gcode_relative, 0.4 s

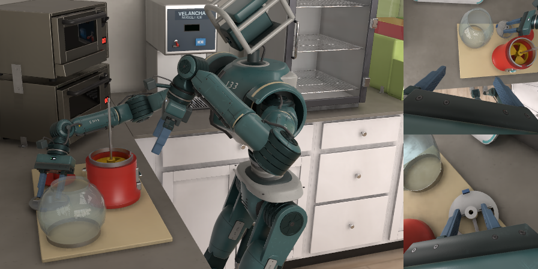R 669 -14 946, 27 58 -77, 90 -43 0, 47. L 397 253 1192, 41 -11 -90, -25 -97 0, 110. Base. Camera 692 1490 1672, -30 -89 -34, -95 31 2

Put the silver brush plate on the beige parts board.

T1 G91 G1 X0.0 Y-0.3 Z0.0 A0.0 B0.0 C0.0 S0.0
